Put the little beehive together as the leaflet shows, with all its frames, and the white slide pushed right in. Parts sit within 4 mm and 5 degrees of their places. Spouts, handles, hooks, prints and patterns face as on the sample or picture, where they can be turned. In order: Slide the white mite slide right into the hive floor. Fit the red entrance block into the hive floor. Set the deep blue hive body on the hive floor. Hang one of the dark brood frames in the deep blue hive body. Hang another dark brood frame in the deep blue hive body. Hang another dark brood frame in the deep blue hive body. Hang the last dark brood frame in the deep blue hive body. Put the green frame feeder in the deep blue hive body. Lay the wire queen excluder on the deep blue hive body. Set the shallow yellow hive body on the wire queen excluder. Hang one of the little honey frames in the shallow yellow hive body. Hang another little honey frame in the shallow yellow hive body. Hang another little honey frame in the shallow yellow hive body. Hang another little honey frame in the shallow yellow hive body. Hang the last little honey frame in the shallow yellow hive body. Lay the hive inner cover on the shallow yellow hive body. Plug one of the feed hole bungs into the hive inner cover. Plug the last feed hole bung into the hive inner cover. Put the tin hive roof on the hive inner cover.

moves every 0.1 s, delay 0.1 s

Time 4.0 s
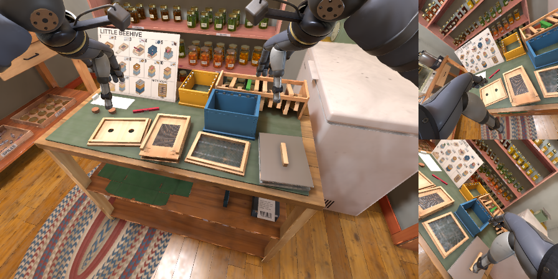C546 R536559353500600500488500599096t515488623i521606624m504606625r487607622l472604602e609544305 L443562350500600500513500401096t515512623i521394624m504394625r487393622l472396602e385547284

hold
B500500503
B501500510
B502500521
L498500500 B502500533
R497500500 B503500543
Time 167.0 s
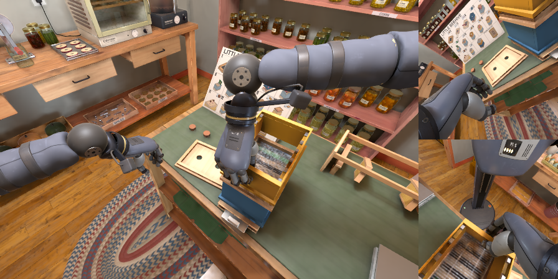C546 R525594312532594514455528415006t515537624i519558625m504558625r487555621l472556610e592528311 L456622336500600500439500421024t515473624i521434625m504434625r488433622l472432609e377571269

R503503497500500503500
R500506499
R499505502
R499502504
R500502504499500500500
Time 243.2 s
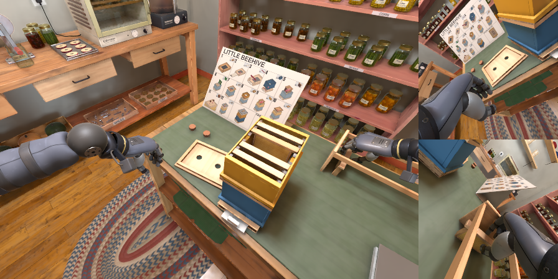C546 R627635360501595531427479565014t515526624i516567625m506543575r490540566l478539560e635576255 L456621336500600500439500421024t515473624i521434625m504434625r488433622l472432609e377571269

hold
hold
hold
R500500499498500497500
R501500498496499495500
R501499498495499494500
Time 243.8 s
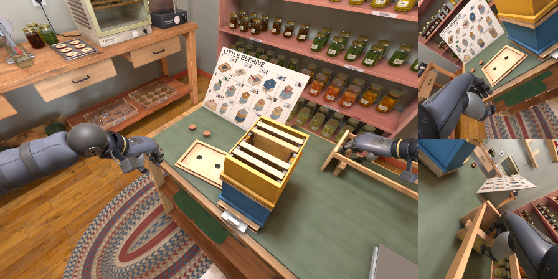C546 R627635359504595530426483565014t515526624i516567625m506543575r490540566l478539560e635575256 L456621336500600500439500421024t515473624i521434625m504434625r488433622l472432609e377571269

R502500498495500494500
hold
R500500499499500499500
hold
hold
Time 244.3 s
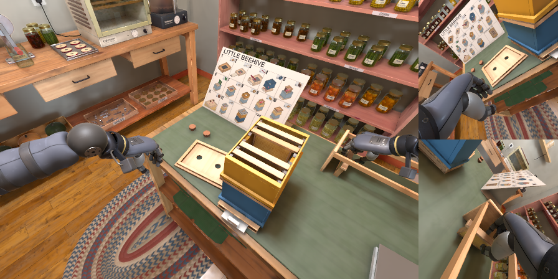C546 R628635358510597524425491566014t515526624i516567625m506543575r490540566l478539560e635572257 L456621336500600500439500421024t515473624i521434625m504434625r488433622l472432609e377571269

hold
hold
hold
Rt500505500i500495500
hold
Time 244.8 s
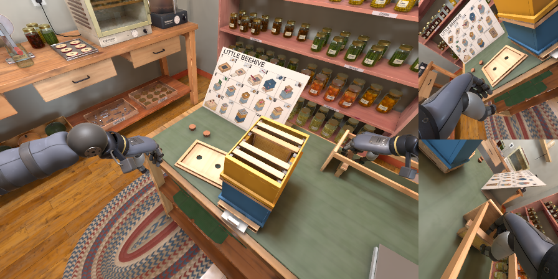C546 R628635358510597524425491566013t515526624i516567625m506543575r490540566l478539560e635572257 L456621336500600500439500421024t515473624i521434625m504434625r488433622l472432609e377571269

Rt500505500i500495500
Rt500504500i500495500
Ri500495500
Ri500497499
Rt500506498i501493497m500500498r500501498l501500498
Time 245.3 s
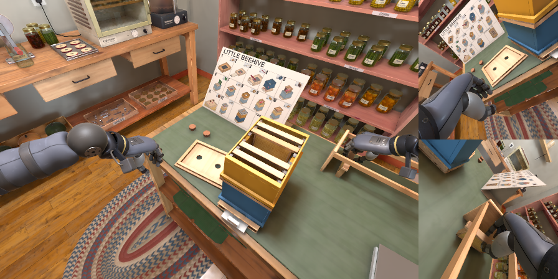C546 R628635358510597524425491566006t515531625i515561626m506543575r490540566l478539560e635572257 L456621336500600500439500421024t515473624i521434625m504434625r488433622l472432609e377571269

Rt501511497i502489496m500500497r500500497
Rt501511496m500500497r500500497l501500497
Rt501512497i502489497m500500497r500500497
R500499500m500500497r500500497l501500497
Rt501511497m500500497r500500497
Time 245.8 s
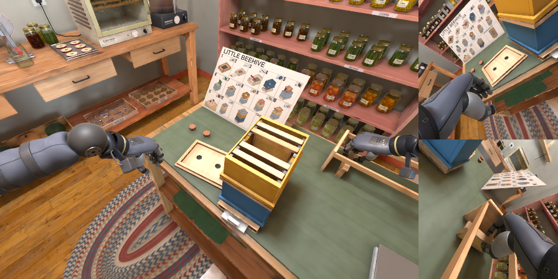C546 R628635358510597524425491566004t515532624i516560625m507544571r490540562l479539557e635572257 L456621336500600500439500421024t515473624i521434625m504434625r488433622l472432609e377571269

Rm500500497r500500497l500500498
R501498501499500501500m500500497r500501497l500500498
R505494503495502503500
R508488504492504506500m500500497r500501498l500501498
R507481504490503508500
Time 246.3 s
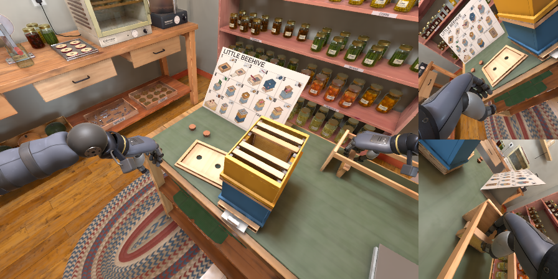C546 R629633359507598519427492568005t515532624i516560626m507544566r490541558l479539553e634574260 L456621337500600500439500421024t515473624i521434625m504434625r488433622l472432609e377571269

R505479502488501509500
R503483500489500509500m500501498r499501499l500501499
R500490499492500507500
R496496496496500504500
R494499493500500500500r500502499l500501499
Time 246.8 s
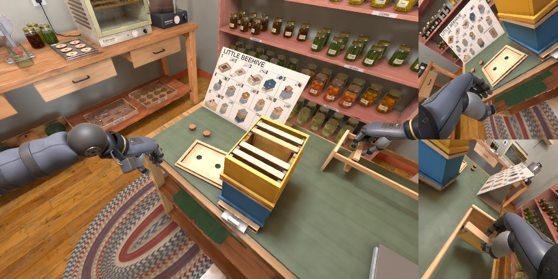C546 R631625359493600502429494570005t515532624i516560626m507545563r490542556l478541552e631576268 L456621336500600500439500421024t515473624i521434625m504434625r488433622l472432609e377571269

R495497494505500495500
R497494496508500492500
R498492497509500492500
R498493497510500492500
R497493498510500491500
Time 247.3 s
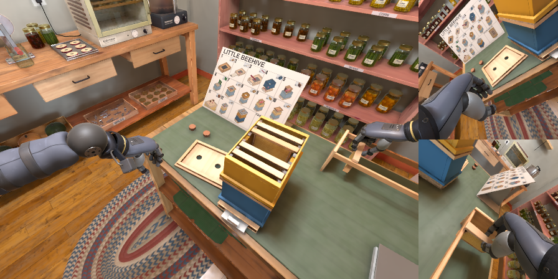C546 R629623357502599511428493570005t515532624i516560626m507545563r490543556l478542551e636569260 L456621336500600500439500421024t515473624i521434625m504434625r488433622l472432609e377571269

R496492498508500492500
R498489499505500496500e502462499 Le500500500
R500485501e500482500 Le500500500
R501477502
R501470499499499500500
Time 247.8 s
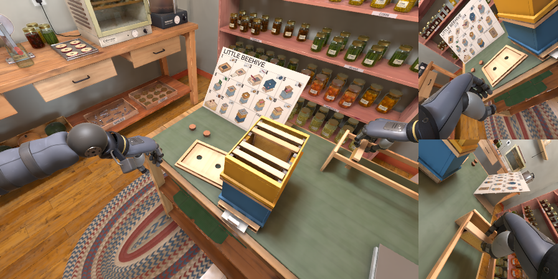C546 R628617357512596523428492569005t515532624i516560626m507545563r490543556l478542551e638549256 L456621336500600500439500421024t515473624i521434625m504434625r488433622l472432609e377571269

R498457499
R493449498500497500500
R485449495500492500500e496474495
R478454493500487500500e497482496
R472464492500484500500e498490499
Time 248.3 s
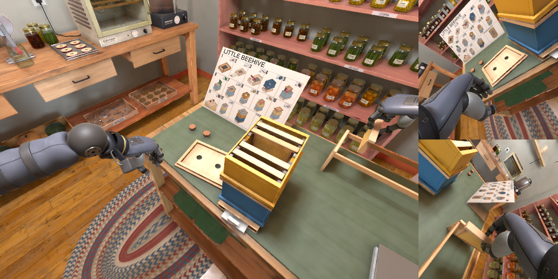C546 R625595356511597524424493564005t515532624i516560626m507545563r490543556l478542551e637535254 L456621336500600500439500421024t515473624i521434625m504434625r488433622l472432609e377571269

R468473491500482501500e499496501
R466481491500482501500
R466485491500481500500
R467487490500481500500
R467488491500482500500e496492509
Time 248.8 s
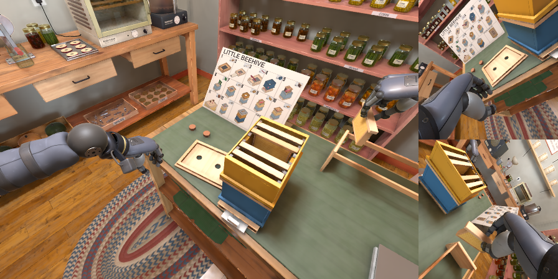C546 R606580350502596526405493532005t515532624i516560626m507545563r490543556l478542551e636534256 L456622336500600500439500421024t515473624i521434625m504434625r488433622l472432609e377571269

R466487491500482500500e494487511
R465486491500481501500e493485512
R466486491500481501500e493486513
R467487491500481500500e494492514
R467488491500482500500e493492515
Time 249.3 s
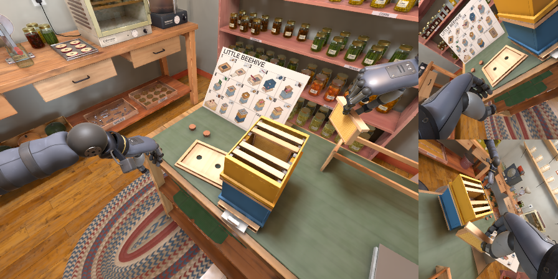C546 R587572345493596525400493497005t515532624i516560626m507545563r490543556l478542551e632526262 L456621336500600500439500421024t515473624i521434625m504434625r488433622l472432609e377571269

R467487491500482501500t502511496e491489516
R466486491500481501500e490490518
R466487491500481500500e490492519
R467487492500482500500e489493520
R467487492500482501500e487492521
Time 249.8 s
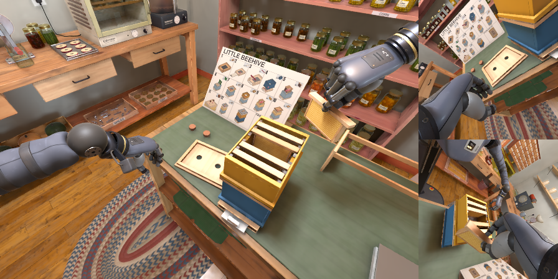C546 R568565340484596521408493462005t516532624i516560626m507545563r490543556l478542551e627521272 L456621336500600500439500421024t515473624i521434625m504434625r488433622l472432609e377571269

R466487491500482501500e486493522
R466488491500482500500e485493522
R466491492500481500500e484496524
R467498492500482501500e483497524
R470512493500484501500
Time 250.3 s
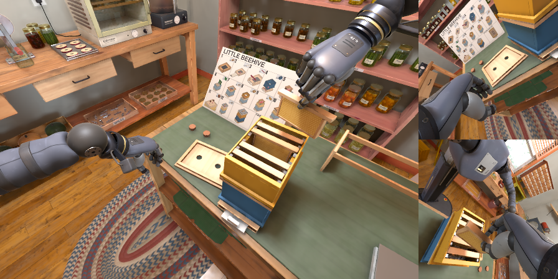C546 R549559335478596515427493432005t516532624i516560626m507545563r490543556l478542551e618518284 L456621337500600500439500421024t515473624i521434625m504434625r488433622l472432609e377571269

R476525494500486500500
R485534496500492500500
R494539498500497500500
R500537499500499501500
R501533500
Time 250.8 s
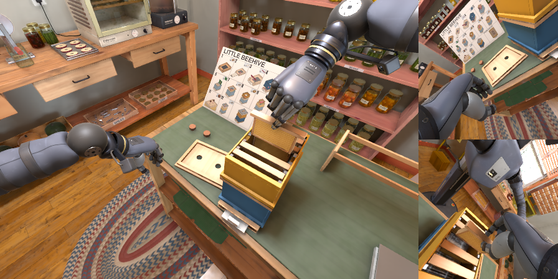C546 R540576332476596510439493421005t516532624i516560626m507545563r490543556l478542551e615521291 L456621336500600500439500421024t515473624i521434625m504434625r488433622l472432609e377571269

R500528500500500500500
R500522499
R500511500
hold
R500499500
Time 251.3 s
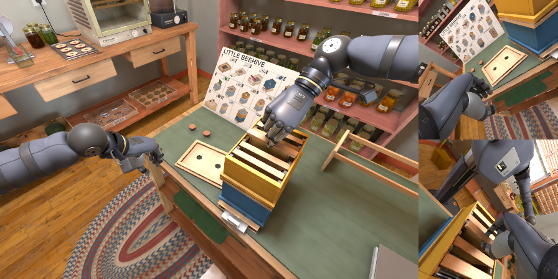C546 R540587332475596510439492421005t516532624i516560626m507545563r490543556l478542551e615525293 L456621336500600500439500421024t515473624i521434625m504434625r488433622l472432609e377571269

hold
hold
R499501500501499500500
R499503500502498501500
R500504500502498501500
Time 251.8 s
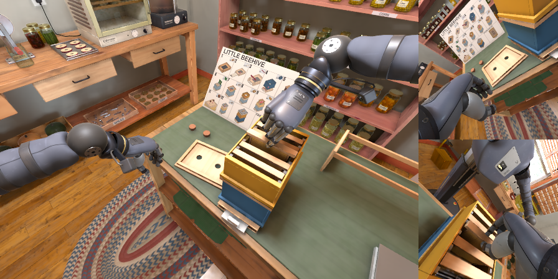C546 R540587333475596511440493420005t516532624i516560626m507545563r490543556l478542551e615525293 L456621336500600500439500421024t515473624i521434625m504434625r488433622l472432609e377571269

R500503499502499501500
R501502498
R502501498500499500500
R501503499499499498500
R500505500498500498500
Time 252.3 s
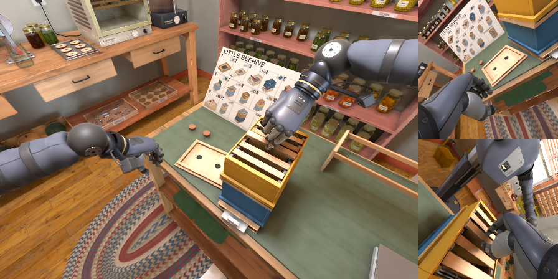C546 R540589332473596512442494419005t516532624i516560626m507545563r490543556l478542551e615526293 L456621336500600500439500421024t515473624i521434625m504434625r488433622l472432609e377571269

R500507501497500500500
R500506501497500502500
hold
Rt500510497
hold
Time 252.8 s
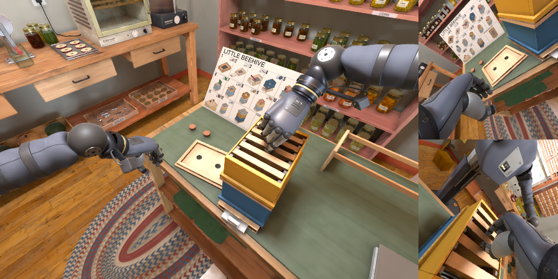C546 R540591332473596508442491419005t516533624i516560626m507545563r490543556l478542551e614527294 L456621336500600500439500421024t515473624i521434625m504434625r488433622l472432609e377571269

hold
R500500501496499502500t501507499i501492498
R501499501493498505500t500502500i500498500
R501500501t500499500i500501500
Rt500498500i500502500
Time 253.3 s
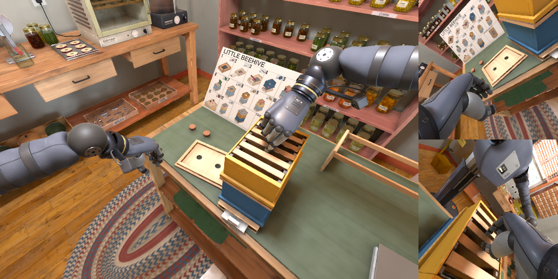C546 R540591332469595502444484419006t516532624i516562626m507545563r490543556l478542551e614529296 L456621336500600500439500421024t515473624i521434625m504434625r488433622l472432609e377571269

Ri500501499
hold
R500500500t500497500
R503493498502503497500
R507486496505507494500
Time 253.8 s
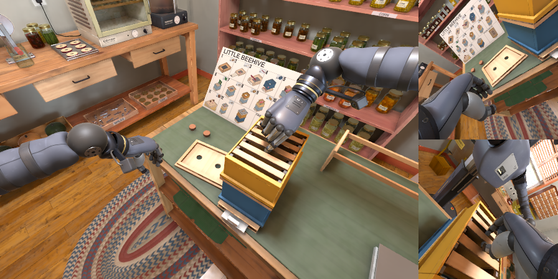C546 R540591332470595503443484419007t516532624i516563625m507545563r490543556l478542551e614528295 L456621336500600500439500421024t515473624i521434625m504434625r488433622l472432609e377571269

R514484491504511494500i500501500m500500501
R520487488500514496500t500501500m500498503r500498504l500499503
R524492487498516497500t500501500m500497504r500499503
R525496488498516496500t500500501m500499507r500498507l501498506
R524498487498516496500i499500500r500499504l501499503
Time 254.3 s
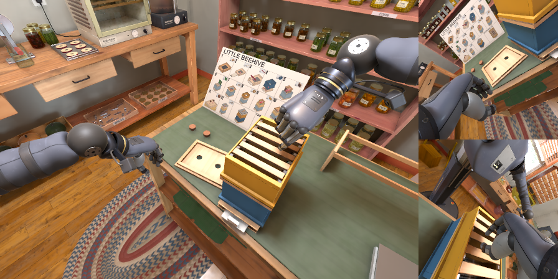C546 R549585328480597511426492433008t516530624i516564625m507543566r490542558l478541553e623527283 L456621337500600500439500421024t515473624i521434625m504434625r488433622l472432609e377571269

R524499487497517497500m500500504r500500504l500500503
R525500487497517497500m499500502r500500502l500500502
R525501487497517497500m499500502r500500502
R524501488496516497500r500500502
R524502488496516497500m500501502r500500502l501500501
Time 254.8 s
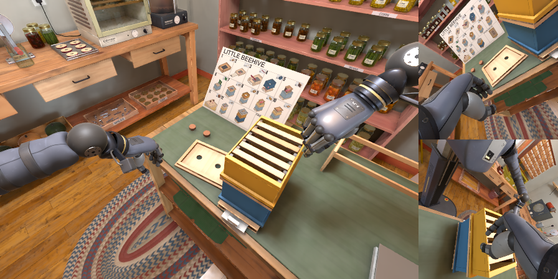C546 R563584321489599511409495460009t515530625i515565625m506542572r490541564l478540558e634538265 L456621337500600500439500421024t515473624i521434625m504434625r488433622l472432609e377571269

R525502488496517497500r500499501
R525502488496517497500r500499501
R525502488496517497500l500499501
R525503488496516498500
R525502488496516498500
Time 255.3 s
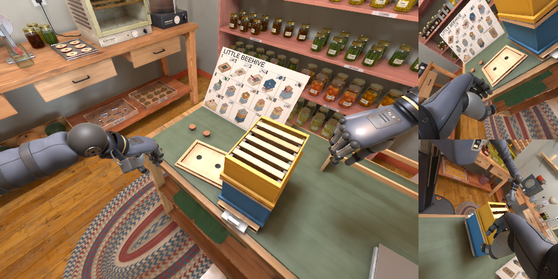C546 R578586314497600506400498494009t515530625i515565625m506543574r490540566l479539559e638565250 L456621336500600500439500421024t515473624i521434625m504434625r488433622l472432609e377571269

R524502489496516498500
R519502491497513499500
R513502493498509499500
R507501496498505499500
hold
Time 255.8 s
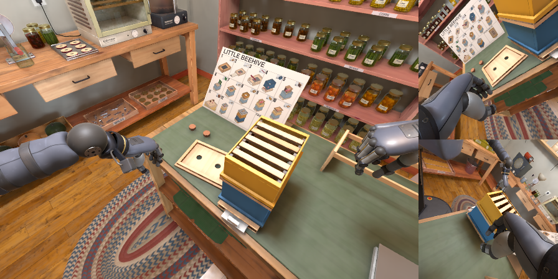C546 R589587309500600501402499517009t515530625i515565625m506543574r490540566l479539560e636577244 L456621337500600500439500421024t515473624i521434625m504434625r488433622l472432609e377571269

hold
hold
hold
L500489500
L500477500
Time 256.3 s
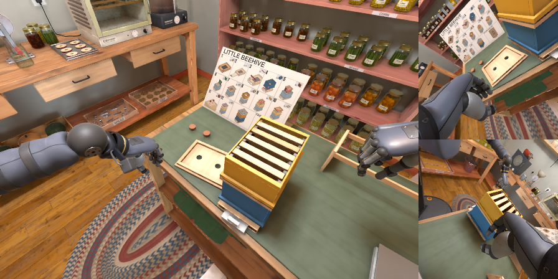C546 R589587309500600500402500519009t515530625i515565625m506543574r490540566l479539560e636577243 L456621336500600500439500421024t515473624i521434625m504434625r488433622l472432609e377571269

L500465500
L500457500
L500452500
L500452499
L500453499
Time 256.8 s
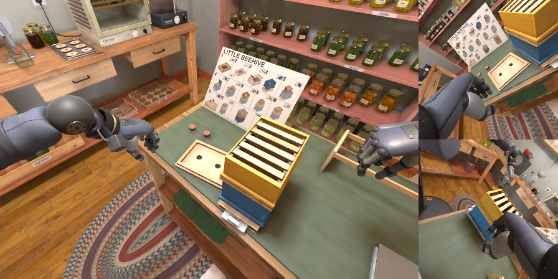C546 R589587309500600500402500519009t515530625i515565625m506543574r490540566l479539560e636577243 L456602337500600500439500421024t515473624i521434625m504434625r488433622l472432609e376564271

L500456500e503480507
L501465500e504482507
L500476500e501487503
L500487500e500494501
hold
